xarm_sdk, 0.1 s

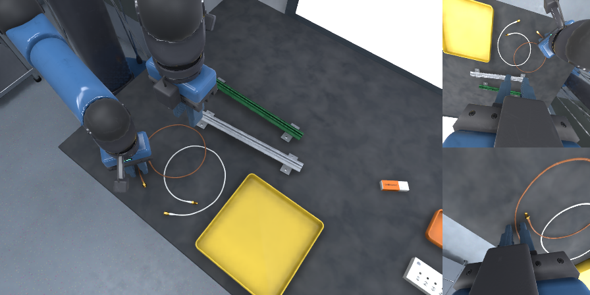R 539 -231 17, 0 0 -100, 45 89 0, 18. L 620 -120 234, 0 0 -100, -98 -19 0, 24. Camera 873 -288 705, -31 31 -90, 70 72 1
right.set_servo_cartesian([538.7, -231.1, 17.2, 179.8, -0.2, 153.0])
right.set_gripper_position(159)
left.set_servo_cartesian([620.0, -119.9, 234.0, 179.9, 0.1, -78.9])
left.set_gripper_position(218)

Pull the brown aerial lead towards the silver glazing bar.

right.set_servo_cartesian([538.9, -231.2, 12.8, 179.9, -0.2, 153.1])
left.set_servo_cartesian([620.1, -119.9, 233.9, 179.9, 0.1, -78.9])
